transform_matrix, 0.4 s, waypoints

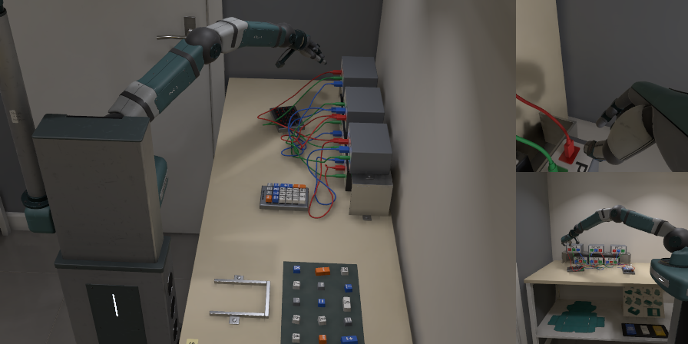R 724 -528 192, 12 -75 -65, 99 14 2, 14, tips 15 27 125, 15 67 125, 6 44 74. Base. Camera -1245 -426 1184, 80 5 -60, 6 -100 0
matrix: -0.070 0.990 0.118 0.724 0.643 0.136 -0.754 -0.528 -0.762 0.023 -0.647 0.192; gripper: 0.014; thumb: 0.015 0.027 0.125; index: 0.015 0.067 0.125; middle: 0.006 0.044 0.074
base: 0.000 0.000 0.000

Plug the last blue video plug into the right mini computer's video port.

matrix: -0.070 0.991 0.113 0.724 0.645 0.131 -0.753 -0.523 -0.761 0.020 -0.648 0.197; thumb: 0.015 0.026 0.124; index: 0.015 0.068 0.125; middle: 0.007 0.043 0.074
